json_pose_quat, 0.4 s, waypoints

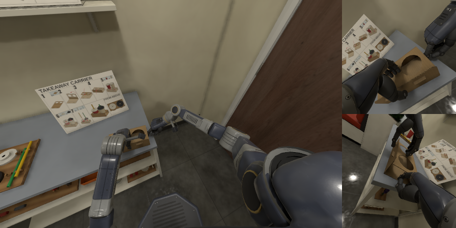R 522 -21 4, 1 14 -99, 12 98 14, 0, tips 33 78 95, 29 104 123, 6 40 64, -10 37 59, -22 37 55. L 468 136 68, 6 1 -100, -99 -9 -6, 57, tips 15 -11 124, 21 -82 124, 4 -84 124, -12 -79 122, -28 -82 109. Base. Camera 109 -19 656, 64 -16 -75, -24 -97 0
{"right": {"position": [0.522, -0.021, 0.004], "rotation": [0.002, 0.060, 0.996, 0.070], "gripper": 0.000, "thumb": [0.033, 0.078, 0.095], "index": [0.029, 0.104, 0.123], "middle": [0.006, 0.040, 0.064], "ring": [-0.010, 0.037, 0.059], "little": [-0.022, 0.037, 0.055]}, "left": {"position": [0.468, 0.136, 0.068], "rotation": [0.024, -0.739, 0.674, -0.017], "gripper": 0.057, "thumb": [0.015, -0.011, 0.124], "index": [0.021, -0.082, 0.124], "middle": [0.004, -0.084, 0.124], "ring": [-0.012, -0.079, 0.122], "little": [-0.028, -0.082, 0.109]}, "base": [0.000, 0.000, 0.000]}

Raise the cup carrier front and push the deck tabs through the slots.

{"right": {"position": [0.522, -0.039, 0.025], "rotation": [0.004, 0.058, 0.997, 0.059], "ring": [-0.010, 0.038, 0.059]}, "left": {"position": [0.462, 0.135, 0.096], "rotation": [0.023, -0.739, 0.673, -0.016], "gripper": 0.058, "thumb": [0.015, -0.010, 0.124], "index": [0.021, -0.083, 0.125], "middle": [0.004, -0.083, 0.125], "ring": [-0.012, -0.084, 0.122], "little": [-0.028, -0.087, 0.109]}}
